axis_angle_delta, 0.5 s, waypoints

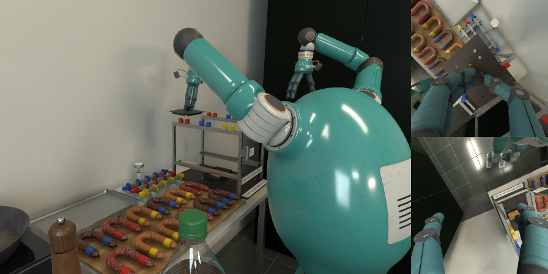R 329 -278 403, 0 0 -100, 0 100 0, 126, tips 0 -75 146, 12 74 147, -12 74 147. L 551 160 352, 7 18 -98, 94 -35 1, 11, tips 0 14 145, 12 -14 146, -12 -12 146. Base. Camera -476 757 504, 81 -54 -23, -55 -83 1

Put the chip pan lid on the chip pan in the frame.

right position: 0.0 0.0 0.0; index: 0.0 0.0 0.0
left position: 0.7 -12.1 -1.6; rotation: -0.93 -0.12 -0.35 0.1; gripper: 0.0; thumb: 0.0 -1.9 -0.9; index: 0.0 1.5 -0.6; middle: 0.0 1.6 -0.7
